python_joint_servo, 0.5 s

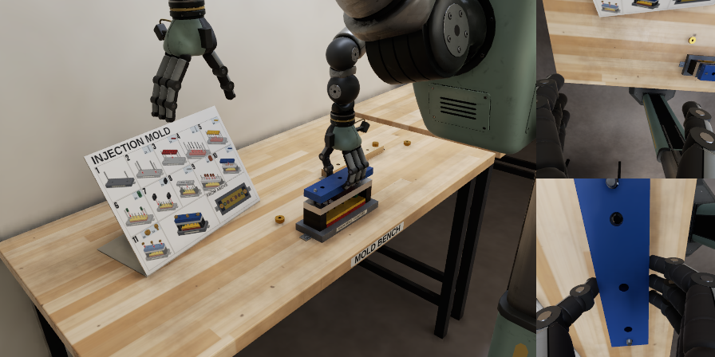R joints 95 14 -117 112 -64 -4 6, 404 -39 123, -2 0 -100, -100 0 2, 50, tips 0 -37 144, 23 31 146, 0 31 146, -23 31 147. L joints -16 136 23 119 -65 37 -126, 439 350 412, 0 0 -100, 0 -100 0, 126, tips 0 76 145, 23 -74 147, 0 -74 147, -23 -74 147. Torso joints 877. Base. Camera -247 810 655, 66 -60 -45, -69 -73 -4
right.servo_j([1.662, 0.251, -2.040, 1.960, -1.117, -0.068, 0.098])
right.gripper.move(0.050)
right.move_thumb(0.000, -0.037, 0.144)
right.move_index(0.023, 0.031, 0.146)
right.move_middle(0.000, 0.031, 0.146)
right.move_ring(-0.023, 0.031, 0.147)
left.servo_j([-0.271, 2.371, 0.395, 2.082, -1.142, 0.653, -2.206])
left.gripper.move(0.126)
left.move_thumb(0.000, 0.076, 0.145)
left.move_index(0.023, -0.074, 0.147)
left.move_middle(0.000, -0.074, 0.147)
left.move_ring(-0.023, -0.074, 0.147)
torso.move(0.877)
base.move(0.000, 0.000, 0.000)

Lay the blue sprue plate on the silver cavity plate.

right.servo_j([1.667, 0.243, -2.059, 1.961, -1.097, -0.071, 0.103])
right.gripper.move(0.035)
right.move_thumb(0.000, -0.011, 0.138)
right.move_index(0.023, 0.017, 0.143)
right.move_middle(0.000, 0.017, 0.143)
right.move_ring(-0.023, 0.017, 0.144)
left.servo_j([-0.267, 2.374, 0.397, 2.080, -1.146, 0.660, -2.209])
torso.move(0.874)
